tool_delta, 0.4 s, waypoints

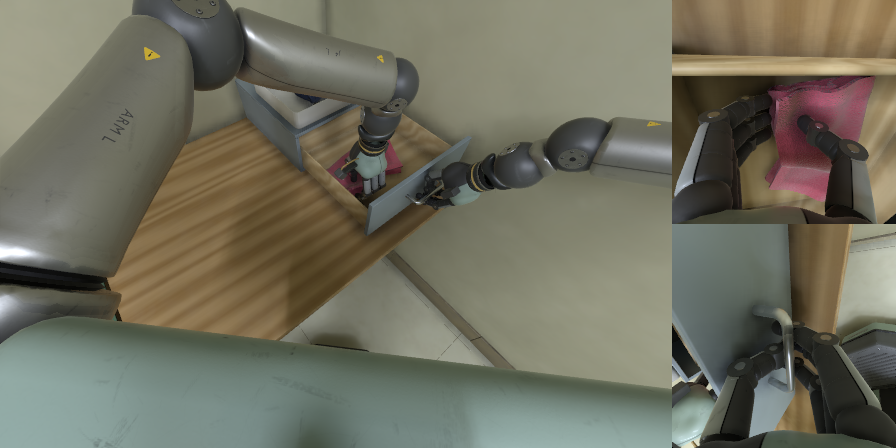R 229 520 416, -35 84 43, 53 55 -65, 0, tips 0 3 141, 23 -4 144, 0 13 149, -23 -4 144. L 63 542 460, -9 99 11, -58 -14 80, 29, tips 0 25 143, 23 -22 146, 0 -22 145, -23 -22 146. Base. Camera 585, 0 85 53, 100 0 0

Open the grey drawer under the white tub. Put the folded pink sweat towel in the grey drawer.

R501500497500500500501t500524481i500497498m500474489r500494497 L500497496500500500482t500488497i500507498m500506499r500507499 B500500500
